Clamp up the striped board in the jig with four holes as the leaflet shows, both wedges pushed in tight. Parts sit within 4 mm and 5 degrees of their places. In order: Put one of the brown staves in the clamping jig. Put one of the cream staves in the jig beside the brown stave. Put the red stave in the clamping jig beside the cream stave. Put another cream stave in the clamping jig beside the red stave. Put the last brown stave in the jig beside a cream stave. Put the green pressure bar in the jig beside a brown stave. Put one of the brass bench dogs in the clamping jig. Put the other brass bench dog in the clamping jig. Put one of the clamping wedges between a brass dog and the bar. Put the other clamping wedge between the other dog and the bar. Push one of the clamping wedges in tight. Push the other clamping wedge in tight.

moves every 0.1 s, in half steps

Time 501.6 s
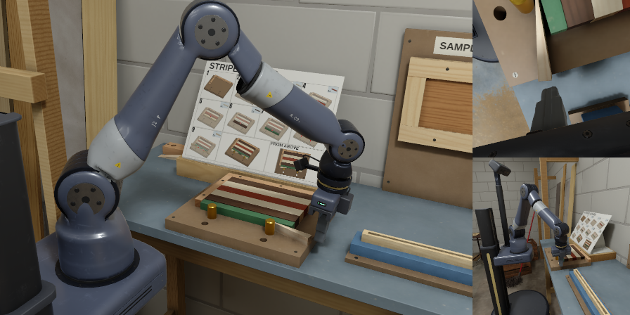C522 R543642478489599506545499589000e485530465

hold
hold
R480500514
R462502528
R456500531
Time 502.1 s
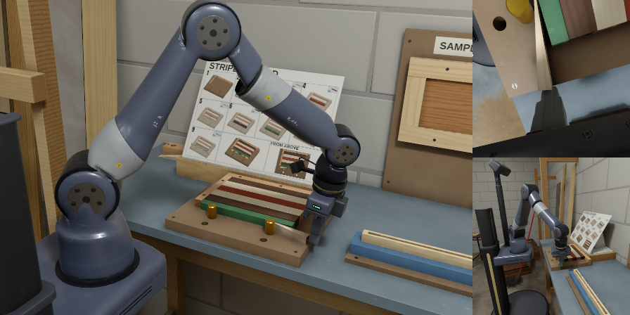C522 R539644481488599507545499589000e484530466

R459500528
R467500519
R477500514
R482500508
R485500508
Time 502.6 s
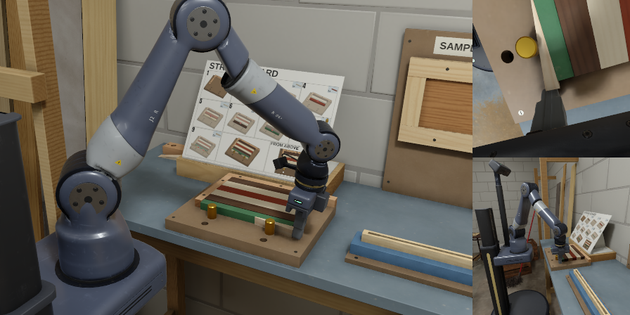C522 R532644486488599507545499589000e479527468

R483500507
R481502510
R478502510
R477502511
R472502513
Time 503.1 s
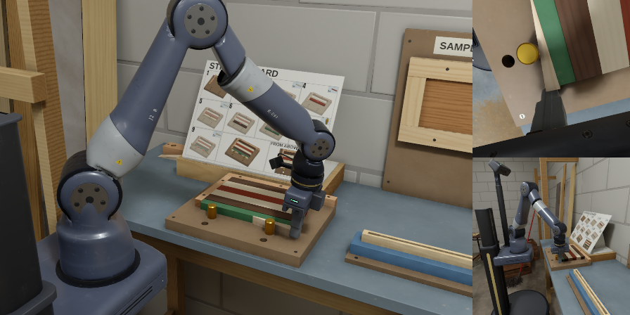C522 R531644487490599506545499589000e478526469

R470502513
R470504513
hold
hold
R486502504
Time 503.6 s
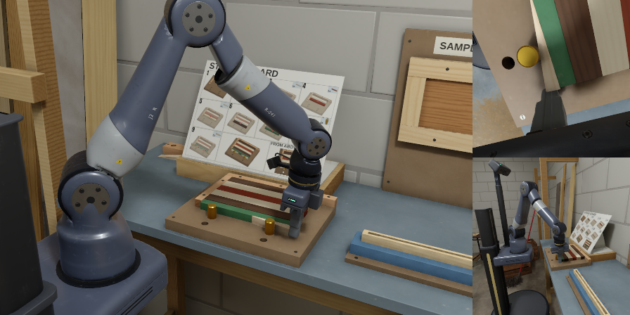C522 R530644487493600505545499589000e476525469

R501498496
R514476491
R519452490
R501440511501500501500
R471442541500500497500
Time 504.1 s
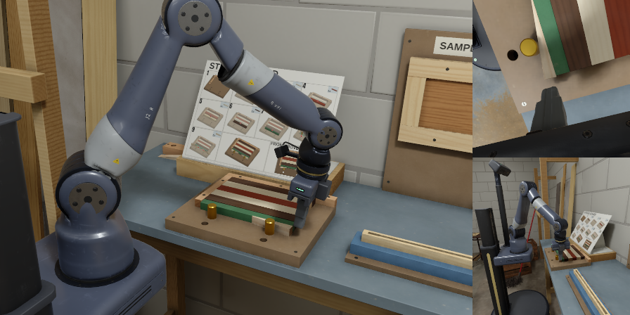C522 R532636487489599507545499589000e475524468

R444462571497498495500
R428482589495498493500
R420492595495500493500
R422494594497500492500
R422494594498498493500
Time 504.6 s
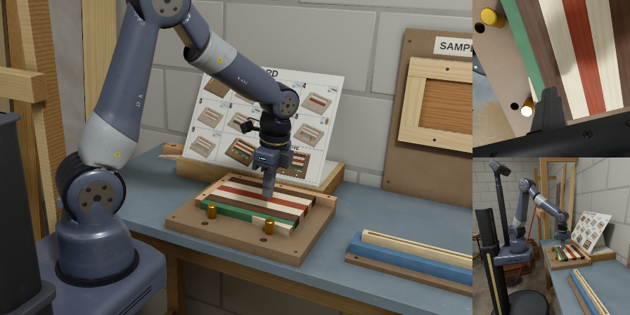C522 R516630507494600503545500590000e460518475

R422494594498500493500
R423494595497500495500
R422494596497498495500
R424494593497498492500
R424494593497500492500
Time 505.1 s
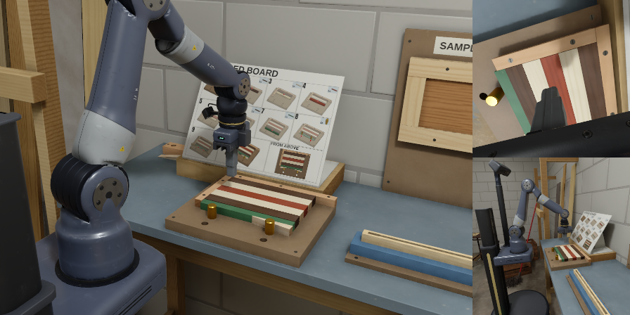C522 R492628536503600499543499590000e450517484

R424494593497500495500
R423494595498500493500
R424494593498498493500
R424492593498498493500
R423494595497500495500
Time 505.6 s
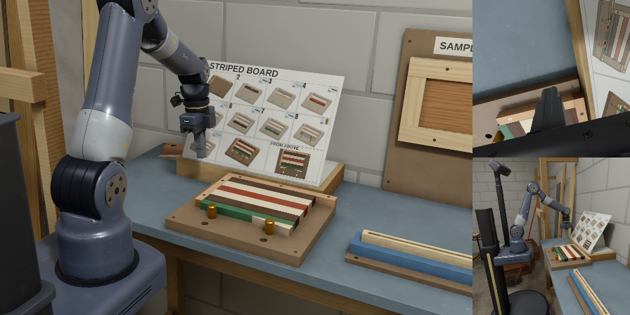C522 R471627561510599496543499590000e443520497

R423494595495500493500
R424494593495498493500
R426494595498498493500
R435498597498498490500
R443504602495498488500
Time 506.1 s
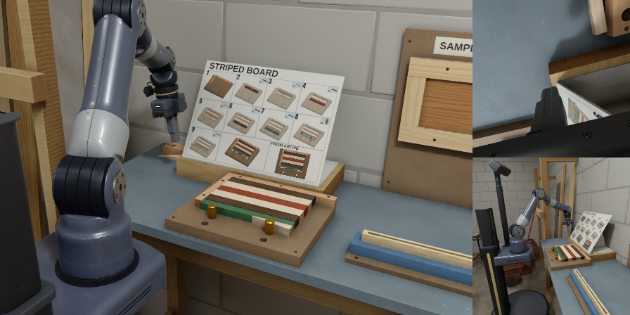C522 R451626587518598493542499591000e434531515

R468516605492498482500
R489524605490498478500
R501526592492498479500
R506522580492498482500
R504514555495498488500
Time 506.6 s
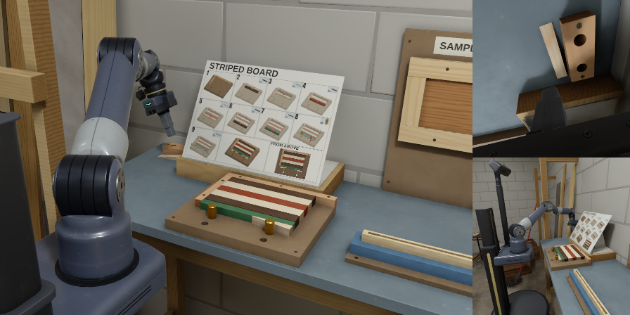C522 R446631611533593485541500591000e428561539

R504506522
hold
hold
R501500499
hold
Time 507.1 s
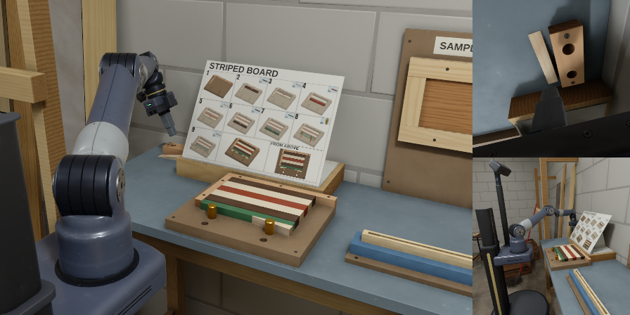C522 R446632617537591484540500592000e427567542

R501498499
R503498497
R504498496
hold
hold
hold
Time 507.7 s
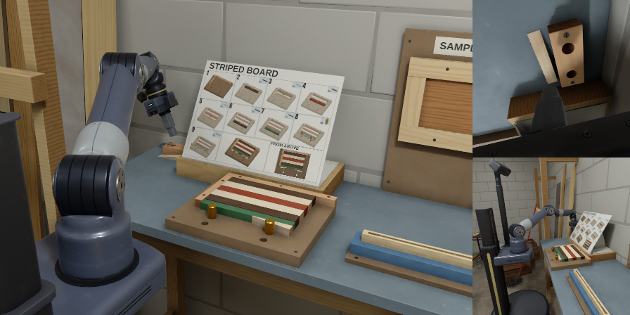C522 R447633617537591484540500592000e428567542

R512536492501498499500
R523570486503496500500
R520568486
R511548491
R503536497
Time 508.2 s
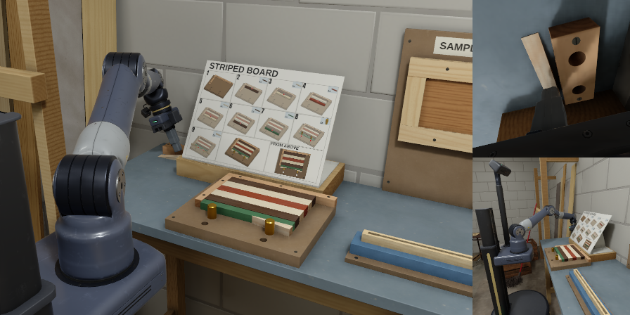C522 R450646615538592485538499592000e429567542

R501524496
R504512490
R507508480
R510508474
R510508471
